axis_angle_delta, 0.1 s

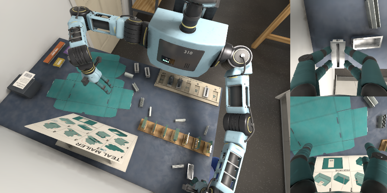R 332 -340 201, 0 0 -100, 0 100 0, 112, tips 19 -66 131, 19 66 131, -19 66 131, -19 -66 131. L 612 276 50, 0 0 -100, -100 -2 0, 24, tips 19 18 131, 19 -21 131, -19 -21 131, -19 19 130. Base. Camera 594 5 830, -41 -14 -90, -35 94 2

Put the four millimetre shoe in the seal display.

right position: 0.0 0.0 0.0; rotation: -0.17 -0.98 -0.01 0.1; index: 0.0 0.0 0.0; middle: 0.0 0.0 0.0
left position: -1.1 0.6 1.3; rotation: -0.31 0.94 -0.10 0.1; gripper: 0.9; thumb: 0.0 -1.9 -0.8; index: 0.0 3.0 -1.5; middle: 0.0 2.9 -1.4; ring: 0.0 -2.6 -1.3
base: 0.0 0.0 0.0
